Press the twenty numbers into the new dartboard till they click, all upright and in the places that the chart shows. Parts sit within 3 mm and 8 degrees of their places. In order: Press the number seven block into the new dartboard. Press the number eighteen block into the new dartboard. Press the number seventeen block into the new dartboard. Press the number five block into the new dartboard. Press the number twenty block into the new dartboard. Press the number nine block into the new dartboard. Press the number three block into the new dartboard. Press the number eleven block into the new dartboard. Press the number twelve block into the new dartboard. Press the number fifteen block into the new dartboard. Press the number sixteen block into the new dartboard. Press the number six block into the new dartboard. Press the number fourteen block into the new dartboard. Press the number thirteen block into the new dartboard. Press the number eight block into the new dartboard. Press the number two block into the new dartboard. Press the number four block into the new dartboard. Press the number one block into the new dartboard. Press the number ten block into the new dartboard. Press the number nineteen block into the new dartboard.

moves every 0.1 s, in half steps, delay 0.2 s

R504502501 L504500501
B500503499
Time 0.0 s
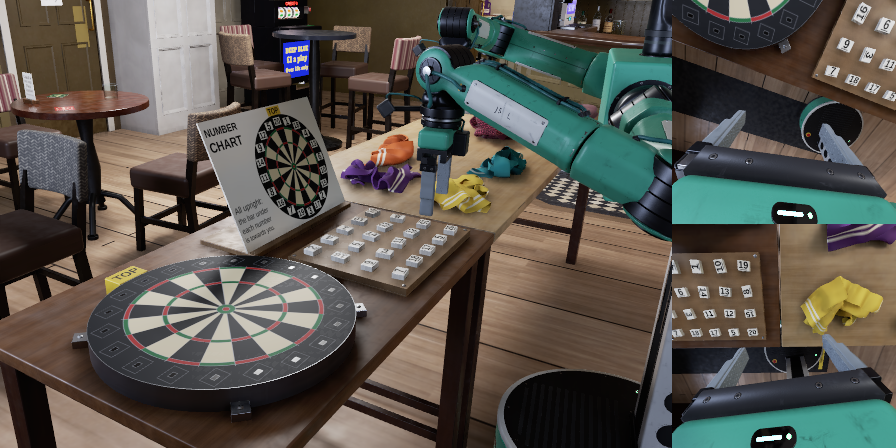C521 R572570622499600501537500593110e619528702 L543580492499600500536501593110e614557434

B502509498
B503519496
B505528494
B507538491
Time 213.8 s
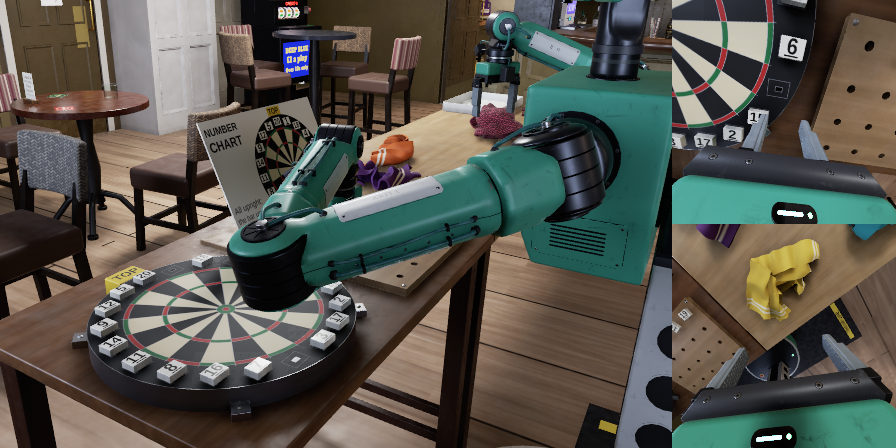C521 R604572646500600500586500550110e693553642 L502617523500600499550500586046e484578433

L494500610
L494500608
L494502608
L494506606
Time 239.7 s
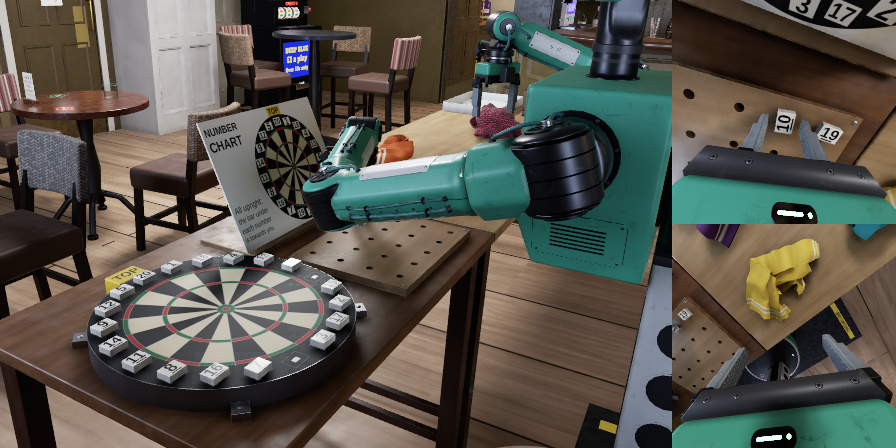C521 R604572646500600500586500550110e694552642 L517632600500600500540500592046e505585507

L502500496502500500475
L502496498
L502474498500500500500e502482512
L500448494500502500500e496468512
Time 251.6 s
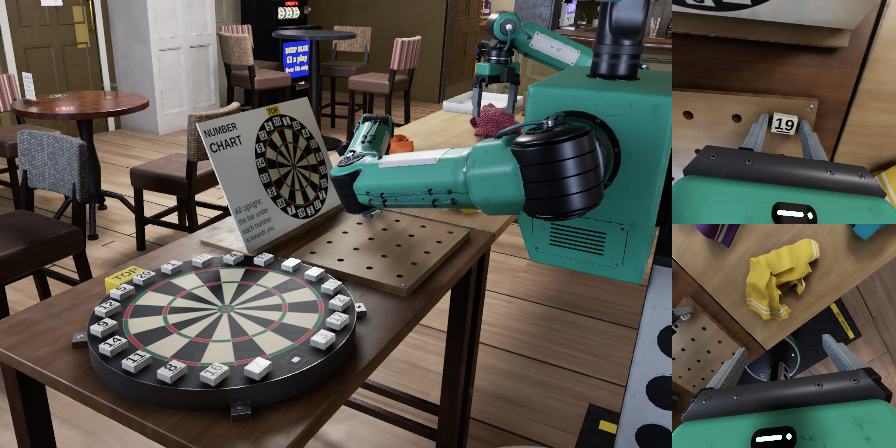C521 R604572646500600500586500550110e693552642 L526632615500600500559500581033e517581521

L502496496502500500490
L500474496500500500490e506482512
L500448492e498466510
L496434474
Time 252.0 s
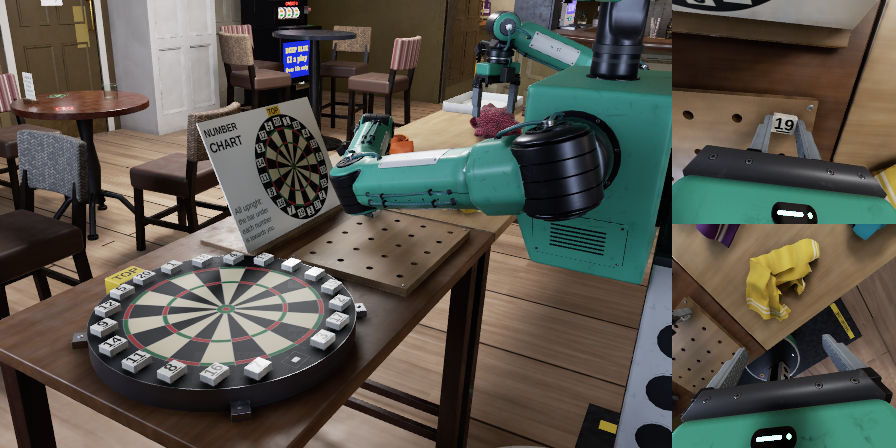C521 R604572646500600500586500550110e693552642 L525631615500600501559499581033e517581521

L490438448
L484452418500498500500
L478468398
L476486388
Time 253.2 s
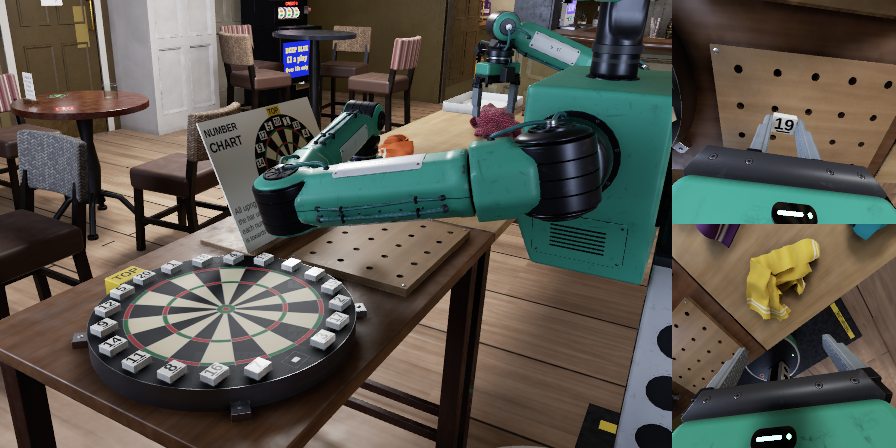C521 R604572646500600500586501550110e694553642 L513616560499600501557500582033e485575472

L476502386
L476504384
L476504384498498500500
L476502386
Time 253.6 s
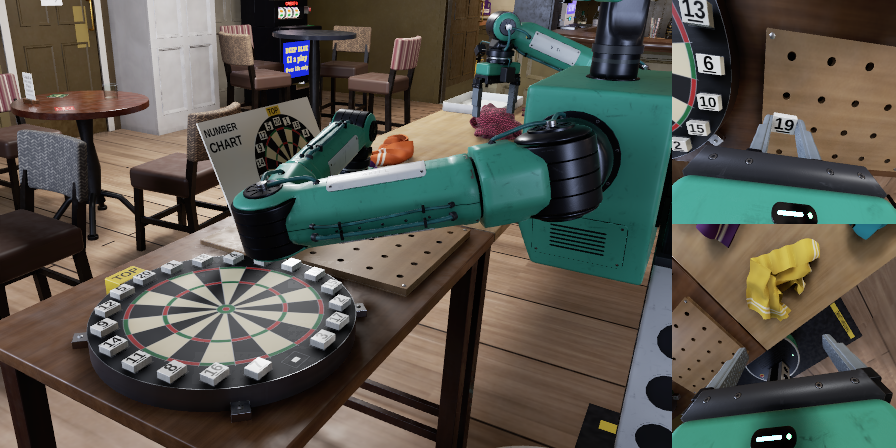C521 R604572646500600500586501550110e694553642 L508616537500600501555499583033e482575448

L476502386
L476504386500498500500
L476504384
L476502386498498498500e536478384
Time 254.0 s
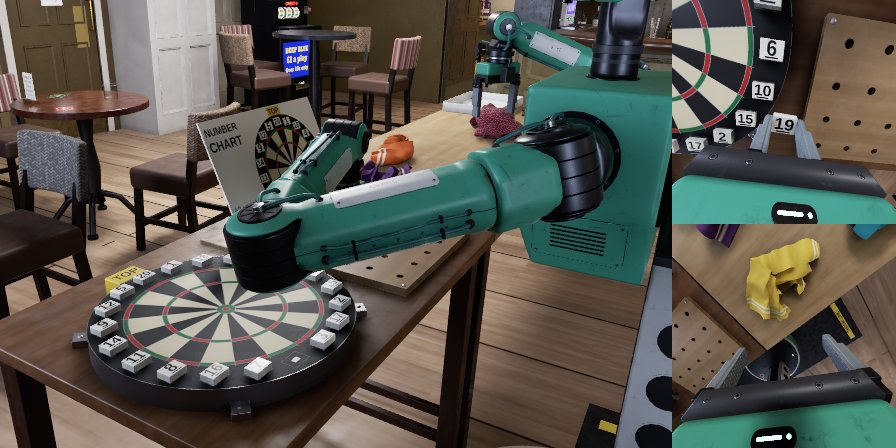C521 R604572646500600500586501550110e694553642 L503616513499600501554499584033e485574422

L476502386498498498500
L474502388
L476502386500498500500
L476502388500496500500
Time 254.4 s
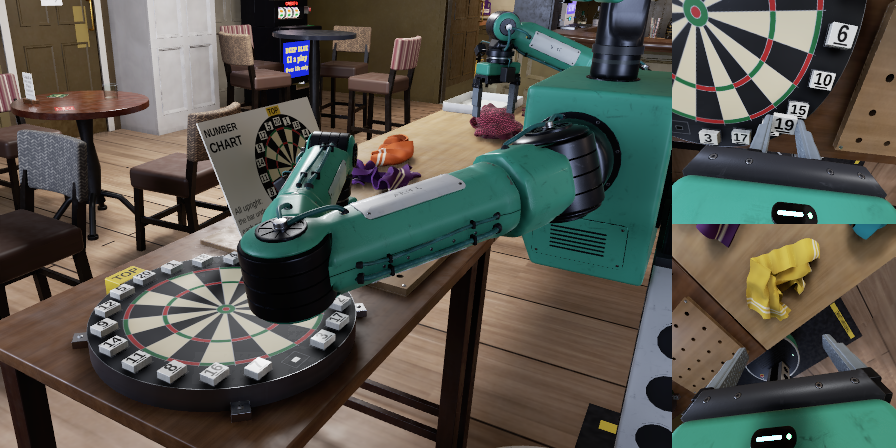C521 R604572645500600500586500550110e694553642 L498617487500600501553499585033e496568396

L478502388
L476502388
L476504388498498500500
L478508398
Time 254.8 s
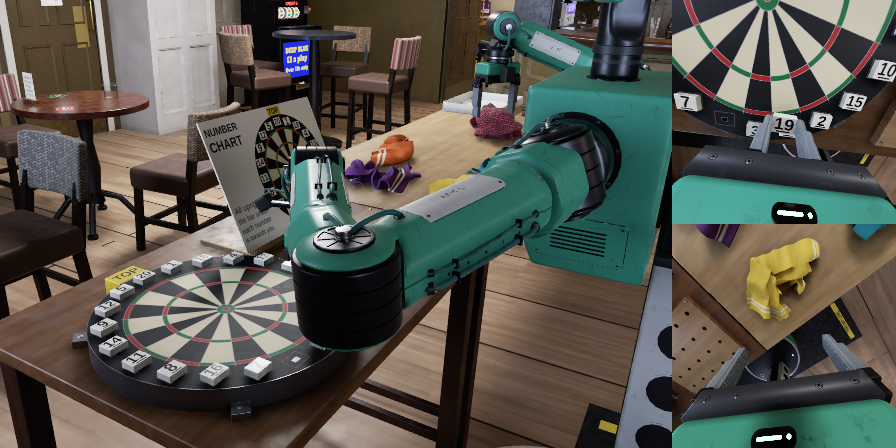C521 R604572645500600500586500550110e693553642 L493617467500600501552499586033e513561374

L482512408
L486518428500498500500
L490524448
L496528474
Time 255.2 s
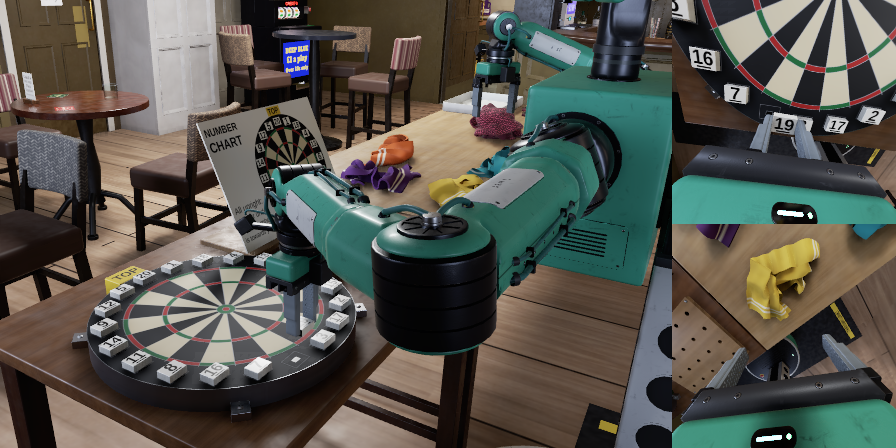C521 R604572645500600500586500550110e693553642 L489619448500600501551499586033e528553362

L500526490
hold
L502506500
hold
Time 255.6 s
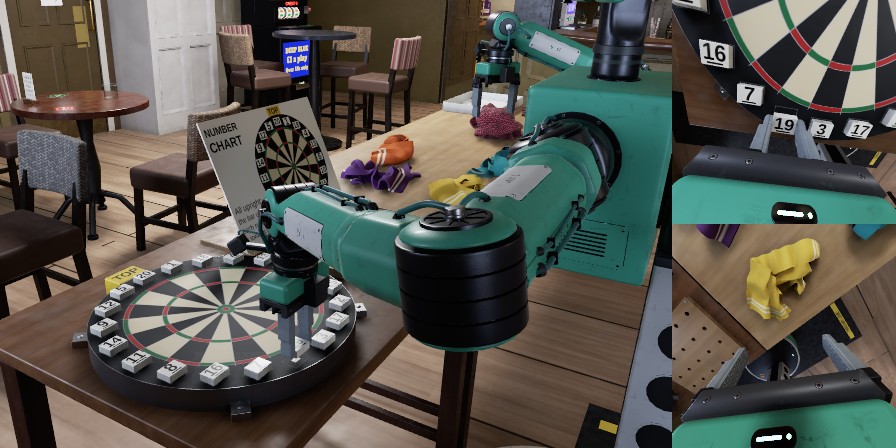C521 R604572645500600500586500550110e693553642 L488623445500600501550499586033e530552361

hold
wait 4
L498502500
L498506500
L500510500
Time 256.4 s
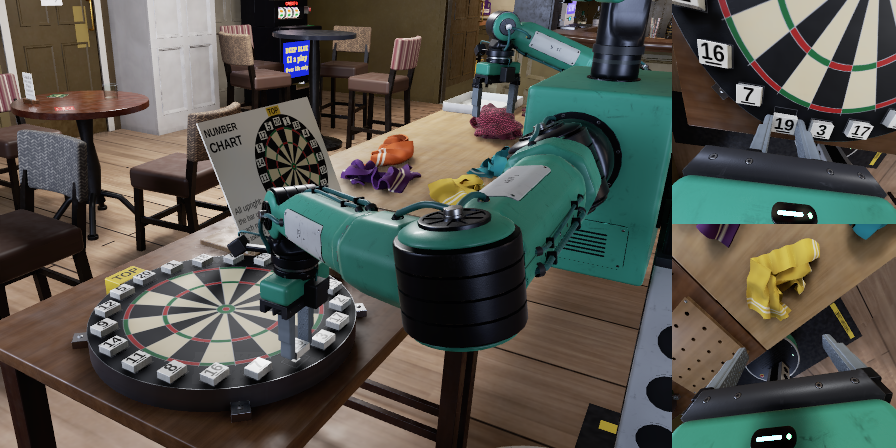C521 R604572645500600500586500550110e693553642 L488623445500600501550499586033e530552361

L502514500
L502514498
L502514498
L500514498
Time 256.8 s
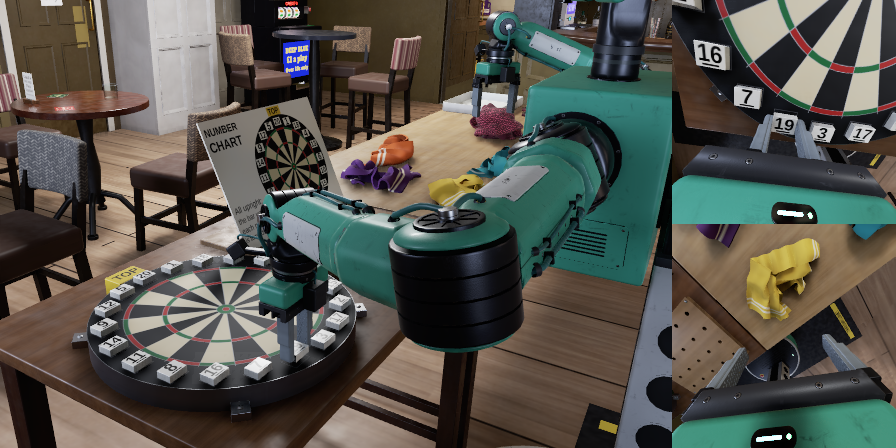C521 R604572645500600500586500550110e693553642 L488625445500600501550499586033e529552362

L500514498
L500514498
L500520498
L500524498
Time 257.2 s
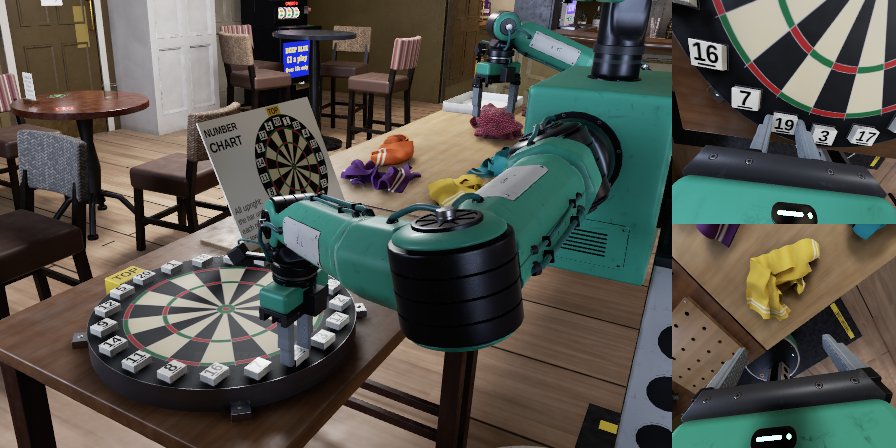C521 R604572645500600500586501550110e693553642 L488627445500600500550500586033e529552362

L500502498
hold
hold
hold
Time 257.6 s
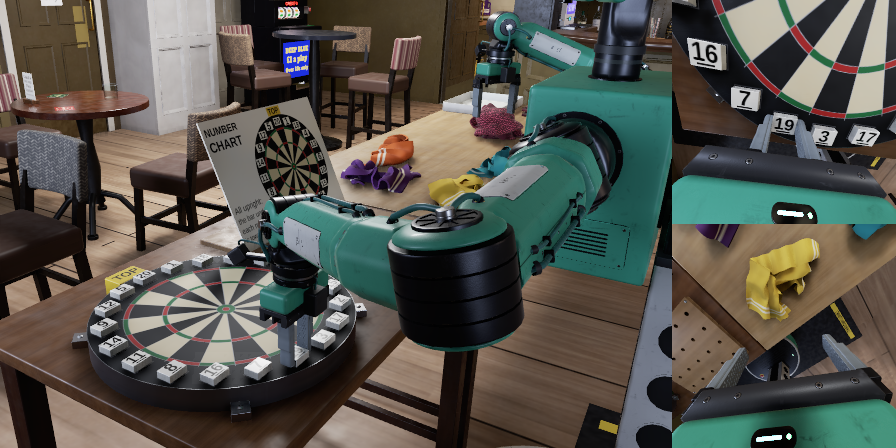C521 R604572645500600500586500550110e693553643 L488627445500600500550500586033e529553362

hold
hold
L500500500
L500498500
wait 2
L502500500
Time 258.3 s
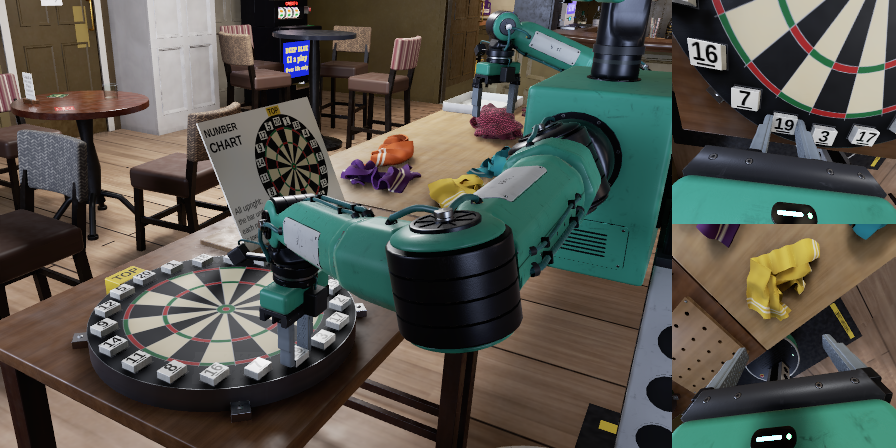C521 R604572645500600500586500550110e693553642 L488627445500600500550500586033e529553362

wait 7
L502500500500500500513
hold
hold
hold
hold
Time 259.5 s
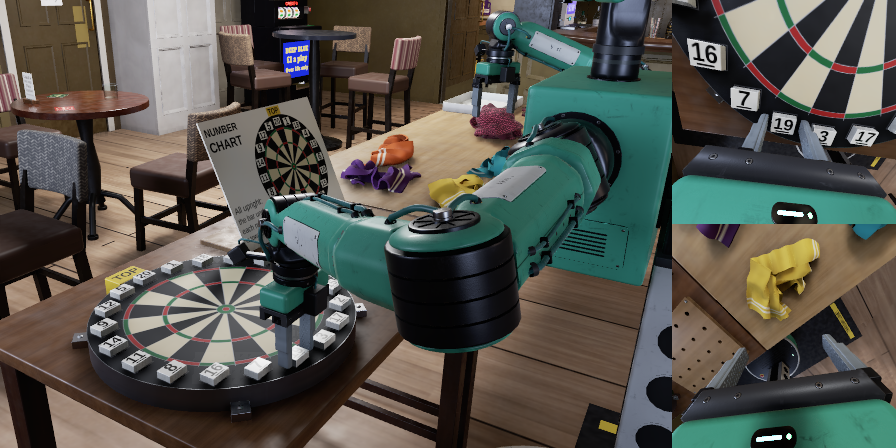C521 R604572645500600500586500550110e693553642 L488627445500600500550500586046e529553362

L502488496
L500466496500498500528
L500436498
L500414500500500502540
L502402502500500502529
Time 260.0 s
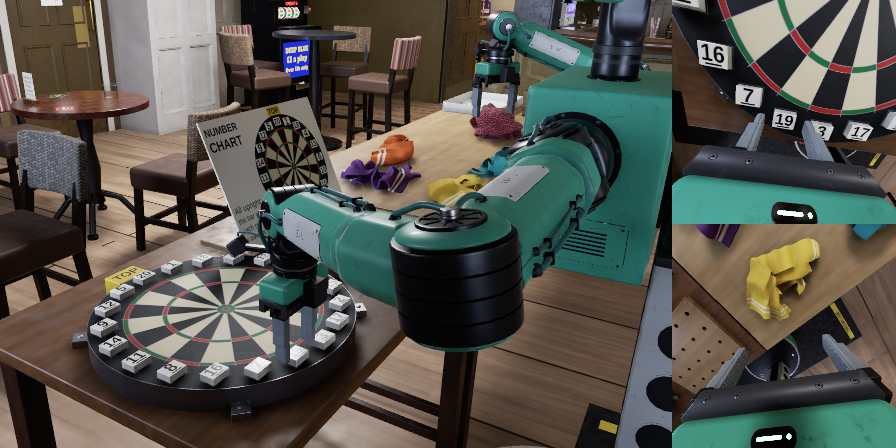C521 R604572645500600500586500550110e693553642 L488620445500600500550500587074e530552361

L504400506500500500515
L506400512
L506400516
L508402522
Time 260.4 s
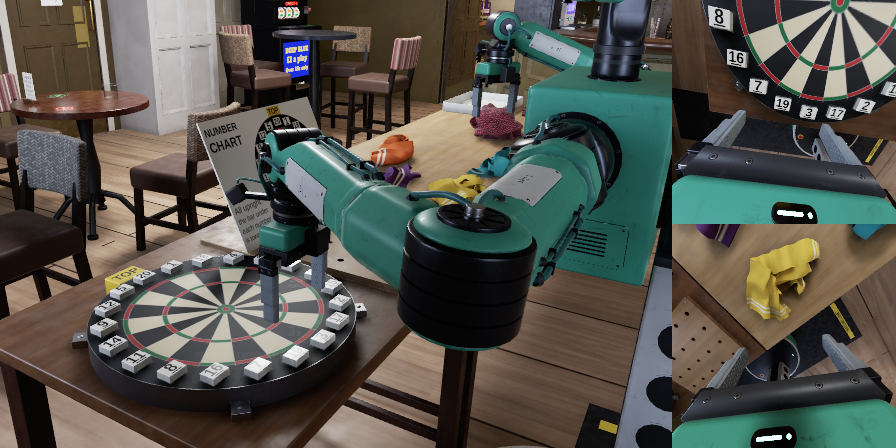C521 R604572645500600500586500550110e693553642 L489599447499600501550500587109e530551361

L512404528
L514408538498500500500
L516410546
L516430544e416506570
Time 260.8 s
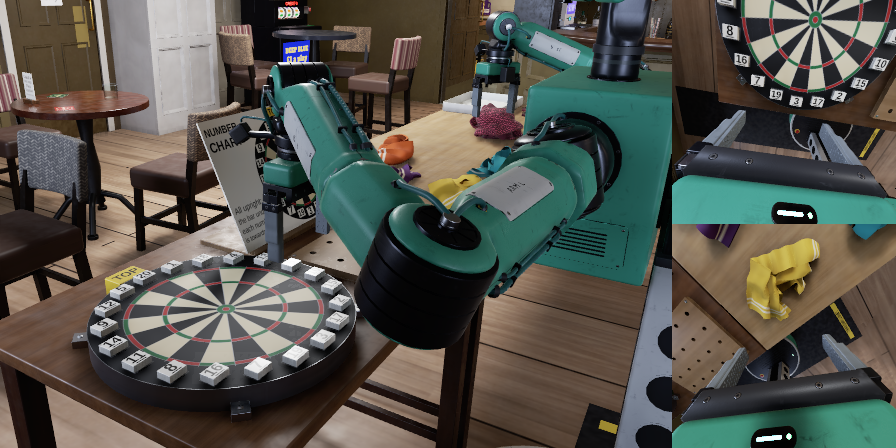C521 R604572645500600500586500550110e693553642 L491578453499600500550500587109e520554368

L512456532e440498554
Re484496510 L508480518e464496536
L506494506
hold
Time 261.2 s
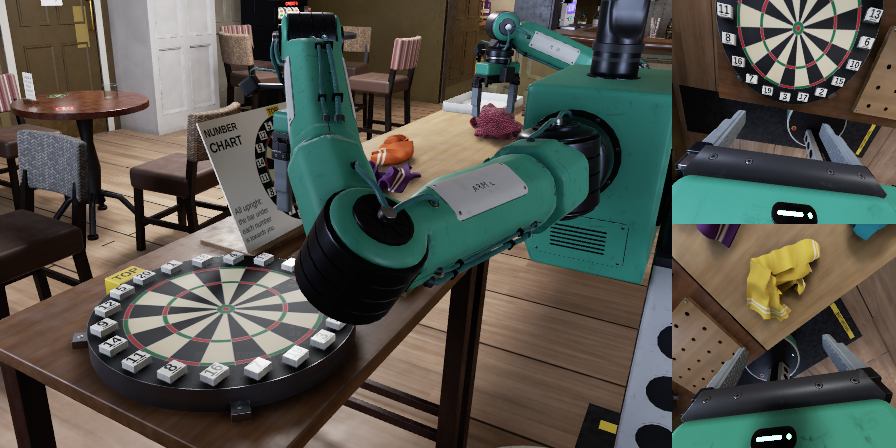C521 R604572645500600500586500550110e694552642 L493568460500600500550500587109e510553377

hold
hold
hold
hold
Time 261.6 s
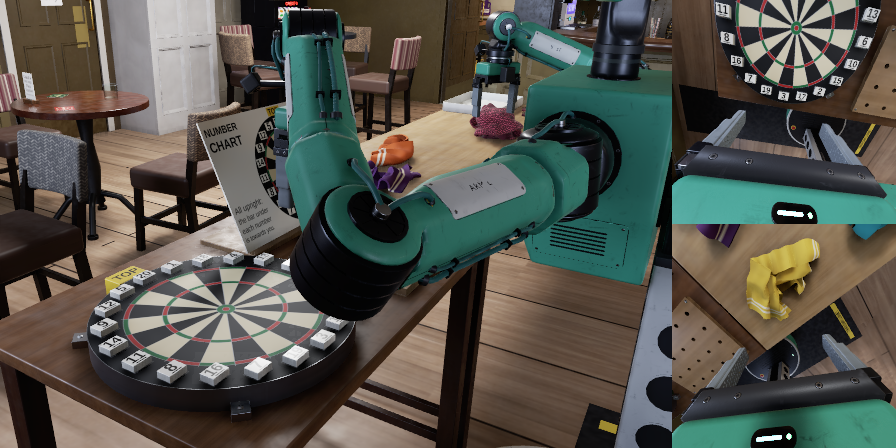C521 R604572645500600500586500550110e694552642 L493568460500600500550500587109e509553377

hold
hold
hold
hold
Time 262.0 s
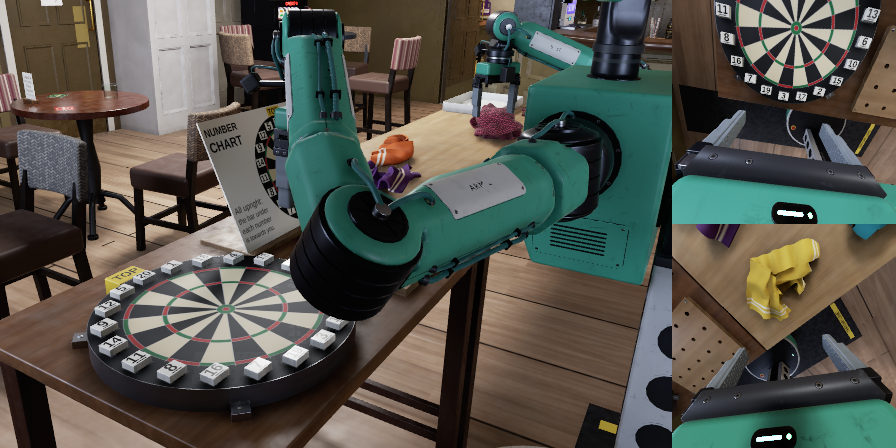C521 R604572645500600500586500550110e694552642 L493568460500600500550500587109e509553377

hold
hold
hold
hold
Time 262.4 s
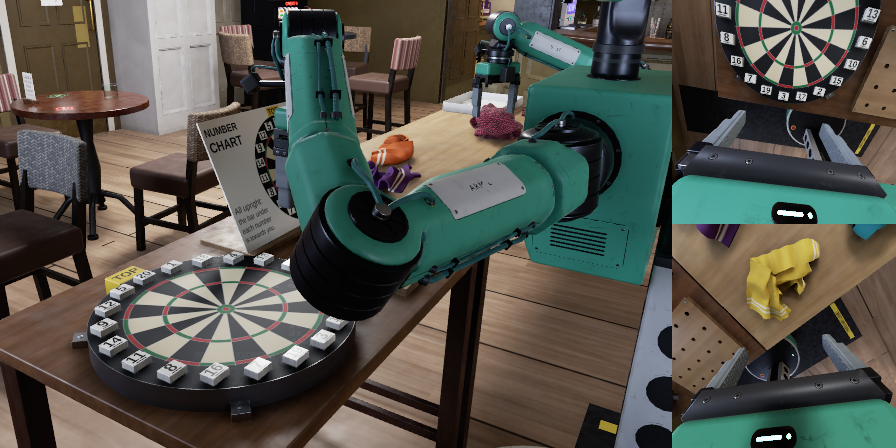C521 R604572645500600500586500550110e694552642 L493568460500600500550500587109e509553377

done
